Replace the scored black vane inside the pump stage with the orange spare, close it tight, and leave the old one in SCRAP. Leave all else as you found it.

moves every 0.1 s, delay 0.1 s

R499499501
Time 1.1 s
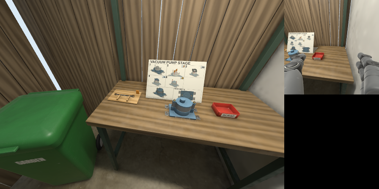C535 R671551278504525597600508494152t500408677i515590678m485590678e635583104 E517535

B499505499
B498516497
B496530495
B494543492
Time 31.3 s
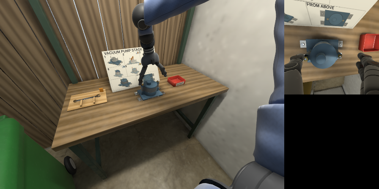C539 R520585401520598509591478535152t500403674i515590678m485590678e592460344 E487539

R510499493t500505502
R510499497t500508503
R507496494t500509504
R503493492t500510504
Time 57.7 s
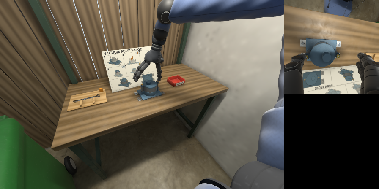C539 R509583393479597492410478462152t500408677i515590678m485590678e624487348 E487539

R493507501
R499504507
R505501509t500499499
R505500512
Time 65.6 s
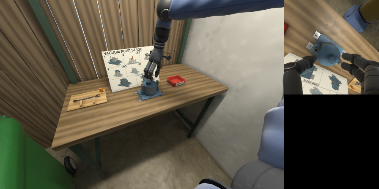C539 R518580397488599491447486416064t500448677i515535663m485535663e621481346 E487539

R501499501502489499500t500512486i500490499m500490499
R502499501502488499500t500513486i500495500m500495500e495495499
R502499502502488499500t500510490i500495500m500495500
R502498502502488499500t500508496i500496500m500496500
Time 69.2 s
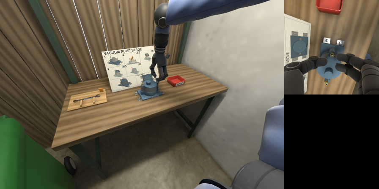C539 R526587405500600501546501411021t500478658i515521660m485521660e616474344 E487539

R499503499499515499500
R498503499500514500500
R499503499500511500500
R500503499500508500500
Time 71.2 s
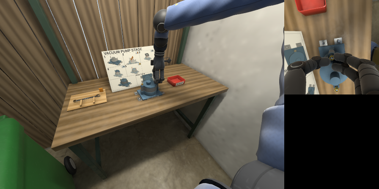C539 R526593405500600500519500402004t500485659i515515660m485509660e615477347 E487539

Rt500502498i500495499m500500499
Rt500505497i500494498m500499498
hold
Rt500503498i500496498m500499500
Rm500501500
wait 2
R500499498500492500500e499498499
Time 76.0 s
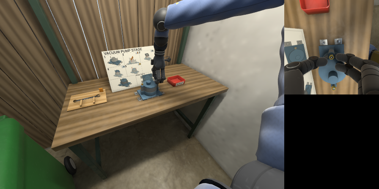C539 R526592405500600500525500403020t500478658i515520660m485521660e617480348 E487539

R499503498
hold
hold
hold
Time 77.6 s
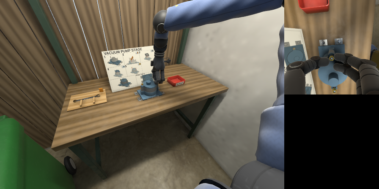C539 R526593405500600500525500403008t500483658i515514660m485514660e617481349 E487539

Rt500504500i500500499m500495500
Rt500499500i500501499m500495500
Rt500500499i500497499m500500499
Rt500502498i500494498m500499499
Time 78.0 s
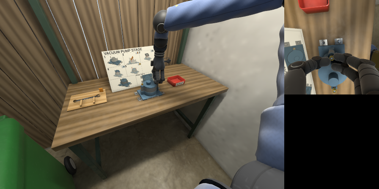C539 R526593405500600500525500403004t500485659i515514660m485508660e617481349 E487539

Rt500504498m500500499
Rt500502499i500496499
Rt500502499
hold
Ri500496498
hold
Rt500503499i500495498m500499500
R499499499500497500500
R499499498500491500500
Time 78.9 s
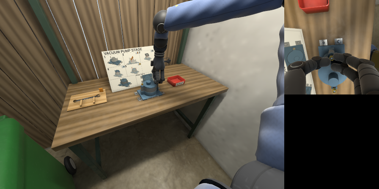C539 R526593405500600500527500404002t500486658i515513661m485508659e617481349 E487539

R500498498500488500500
R500498498501487500500
R499498498501488500500t500503498i500494497m500499499e500497498
R499497498500490500500
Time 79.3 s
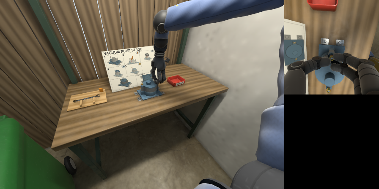C539 R526593404500600500545500410002t500486658i515513661m485508659e617480348 E487539

R499497498500492500500
R499497499500494500500t500504498i500494497m500499500
R499496499t500505498i500493497m500498500
R499496499500499500500t500505497m500498499
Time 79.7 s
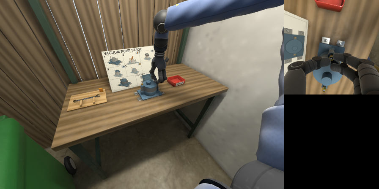C539 R526593404500600500552500415001t500486659i515512661m485507658e616479347 E487539

hold
Rt500506496i500492496m500498499
hold
R499497498501496500500
R500497498501490500500
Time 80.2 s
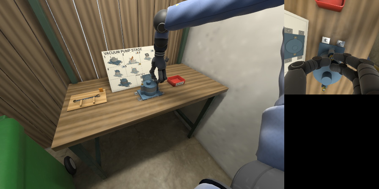C539 R526593404500600500554500416000t500487659i515512661m485504657e617479347 E487539

R500497498500485500500
R500497498500483500500
R500499498500482500500e498496498
R500499498500482500500
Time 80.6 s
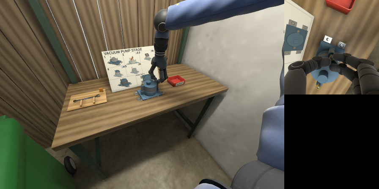C539 R526592404500600500572500430000t500487658i515512661m485504657e616477346 E487539

R500498497501482499500
R500499498501482500500
R500499498500483500500
R500498498500485500500
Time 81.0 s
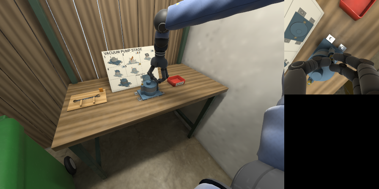C539 R527592404500600500588500453000t500487658i515512661m485504657e616476345 E487539

R499498498500489500500
hold
R499498499
hold
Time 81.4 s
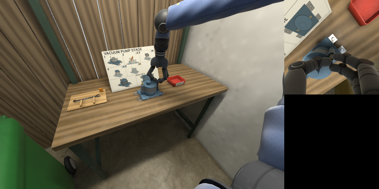C539 R527592403500600500594500465000t500487658i515512661m485504657e616476345 E487539

hold
R499497499
R499495499
R499492499
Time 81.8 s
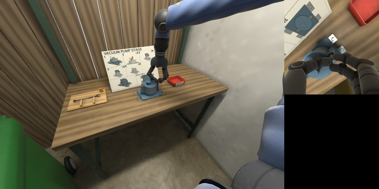C539 R527592403500600500593500464000t500487658i515512661m485504657e616475345 E487539

R499490498
R499490498
R499490499
R499493499e499497498
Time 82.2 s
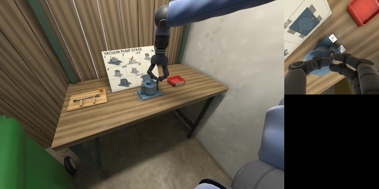C539 R527588403500600500593500464000t500487658i515512661m485504657e616474344 E487539

hold
hold
hold
R501492496500501500500
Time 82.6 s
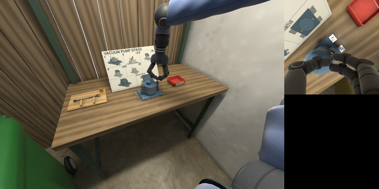C539 R527587403500600500593500464000t500487658i515512661m485504657e616473343 E487539

R503486491500504500500
R507488481501509500500
R511495472500513500500
R513499467500515500500e523505487
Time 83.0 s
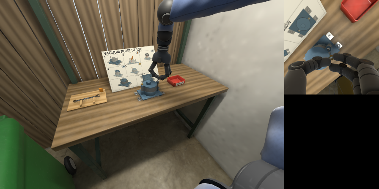C539 R530584397500600501589501455000t500487658i515512661m485504657e620472340 E487539

R513500465499516499500e523504486
R513500465499516499500e523506487
R512501467499516500500e523508488
R511507471499515500500
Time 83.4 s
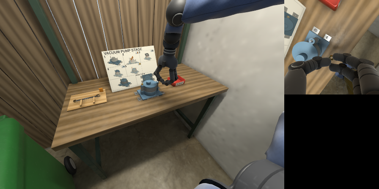C539 R536584381500600501574501432000t500487658i515512661m485504657e633475332 E487539

R509516476499513500500
R506529483499508500500
R503540490e505520512
R501544495e500519515
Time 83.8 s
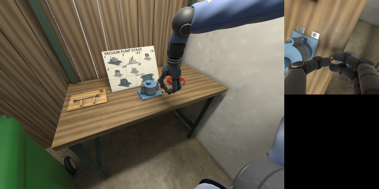C539 R539597374500600500564500423000t500487658i515512661m485504657e637482334 E487539

R499539498
R499530498
R500521498e506522510
R500513499e507521508
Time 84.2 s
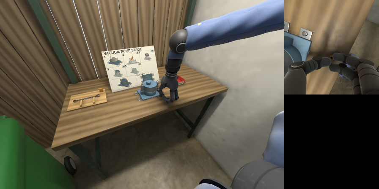C539 R540612373500600500565500424000t500487658i515512661m485504657e637489340 E487539

R500508499e506519507
R499507499e504513505
R499506499e502508503
R499503499e502505501
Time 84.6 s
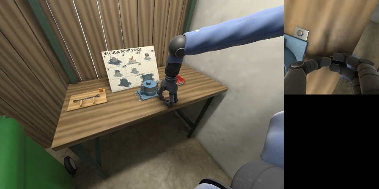C539 R539616373500600500565500424000t500487658i515512661m485504657e638494342 E487539

Re502504500
Rt500504498i500492497m500501501
Rt500502500i500494498m500502502
Ri500495498m500502501
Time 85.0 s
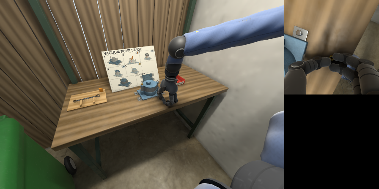C539 R539616373500600500565500424000t500487659i515512661m485505658e638494342 E487539

Rt500501499i500498499m500500499
Rt500500499i500501500
Rt500498499i500502500m500501499
Rt500497499i500504500m500503500
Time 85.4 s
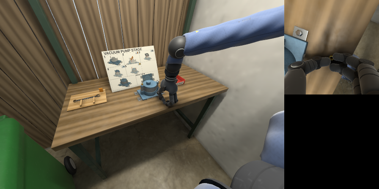C539 R539616373500600500565500424001t500485659i515512661m485505657e638494342 E487539

Rt500496499i500505500m500505500
Rt500491500i500510500m500513502
Rt500494500i500510500m500512502
Rt500497500i500509500m500510502
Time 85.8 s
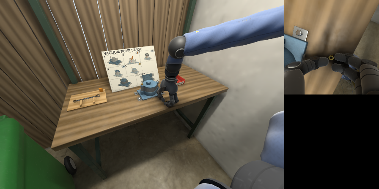C539 R539616373500600500565500424018t500478659i515521660m485516659e638494342 E487539

hold
Ri500503500
Ri500501500
hold
Ri500499500
Ri500498500
R500497499i500497500
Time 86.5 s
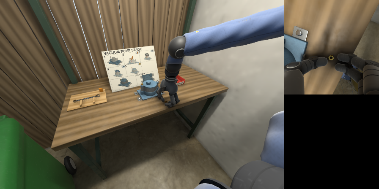C539 R539616373500600500565500424022t500478658i515524660m485520659e638494342 E487539

R500489499i500497500
R499478499i500497500
R499466499
R499458499e503482485
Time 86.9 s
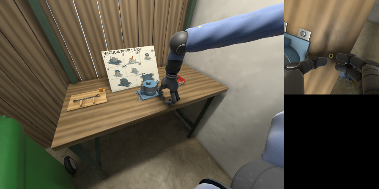C539 R540607373499600500565501424021t500478658i515521660m485520659e639491339 E487539

R499454499
R497453499
R489456503500502499500e490480493
R479463509500506499500e479478501
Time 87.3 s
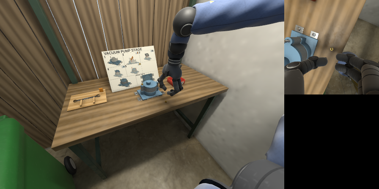C539 R538588374499600501564501423021t500478658i515521660m485520660e637482333 E487539

R467477515499509499500e469482513
R459491519499512500500e463489522
R456498520500513500500e460493525
R456499520500513500500e461496524
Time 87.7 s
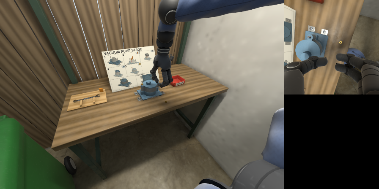C539 R522582382501600500549500413021t500478658i515521660m485520660e621475341 E487539

R456498520501513500500e461498522
R458499519501513500500e462500521
R462502517501511501500e467503519
R469506514501509501500e474505516
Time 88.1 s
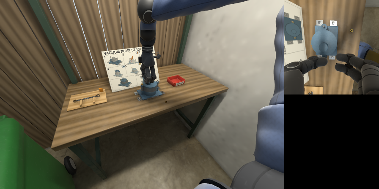C539 R503582391501600500532500405021t500478658i515521660m485520660e603473350 E487539

R483510507
R494512501501502501500
R500508499
hold
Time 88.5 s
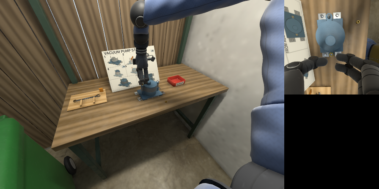C539 R499587393500600500527500404020t500478658i515521660m485520660e599475354 E487539

hold
hold
R499503499500502500500
R499507500500505500500
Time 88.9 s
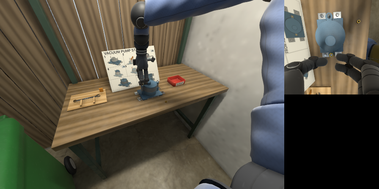C539 R499588393500600500526500403020t500478658i515521660m485520660e599476354 E487539

R499507500500506500500
R499505500500505500500
R499504499500503500500
R499505498
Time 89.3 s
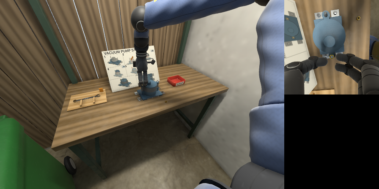C539 R499591394500600500519500402020t500478658i515521660m485520660e599478356 E487539

R499505498
R499504499
R499502500
R499500499
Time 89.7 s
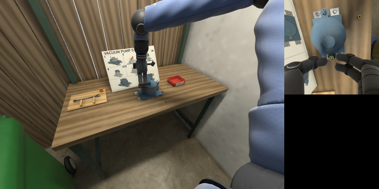C539 R499593394500600500519500402020t500478658i515521660m485520660e599480357 E487539

hold
hold
Rt500504500i500496500m500497500
Ri500495500m500496500
Rt500504500
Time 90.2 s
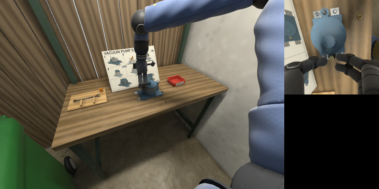C539 R499593394500600500519500402017t500479658i515519660m485519660e599480357 E487539

Rt500504500i500495500m500496500
Ri500495500m500496500
Rt500503500i500495500m500496500
Rt500503500i500499500m500496500
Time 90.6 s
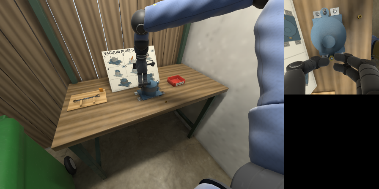C539 R499593394500600500519500402008t500484659i515514660m485514660e599480357 E487539

Rt500501500i500501500m500496501
Rt500499500m500496501
Rm500495501
Rt500502499i500498499m500500499
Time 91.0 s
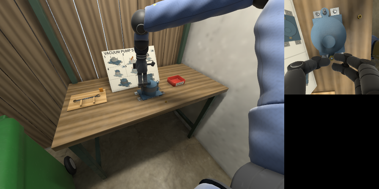C539 R499593394500600500519500402005t500484659i515514660m485510660e599480357 E487539

Rt500505498i500496498m500499498
Rt500507497i500494498m500498497
Ri500495498
Ri500494498
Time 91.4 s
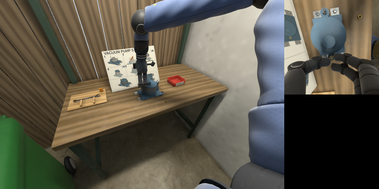C539 R499593394500600500519500402001t500487658i515513660m485508658e599480357 E487539

Rm500498500
Rt500505498
Ri500494497
Ri500493497
R499499499500499500500
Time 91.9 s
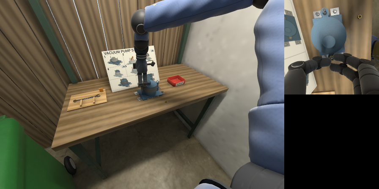C539 R499593394500600500519500402000t500487658i515513660m485505658e599480357 E487539

R499498498500492500500
R500498498500485500500e499496498
R500498498500483500500
R499497497500482500500
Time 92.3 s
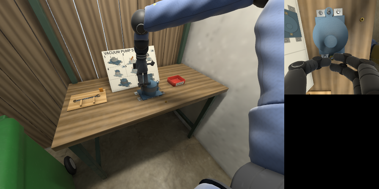C539 R499593393500600500534500406000t500488658i515513660m485505658e598478356 E487539

R500498497501482500500
R500498498501483500500
R500497498500486500500
R500497498500489500500
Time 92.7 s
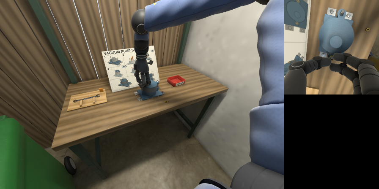C539 R499593393500600500557500418000t500488658i515513660m485505658e598477355 E487539

R500498499500494500500
R499499499
hold
hold
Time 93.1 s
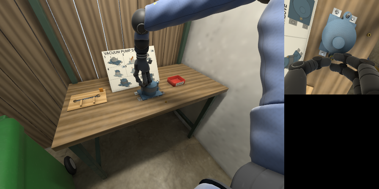C539 R499593393500600500564500423000t500488658i515513660m485505658e598477355 E487539

R499496499
R500494499
R500492498
R499491498e499495496
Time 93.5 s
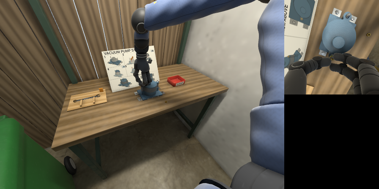C539 R499591393500600500563500423000t500488658i515513660m485505658e599476354 E487539

R499490499
R499490499
R499492499
hold
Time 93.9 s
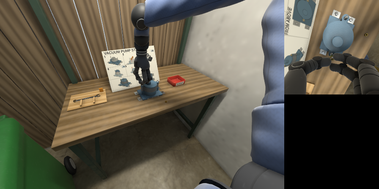C539 R499587393500600500563500423000t500488658i515513660m485505658e599473352 E487539

hold
hold
R501493494
R504487487
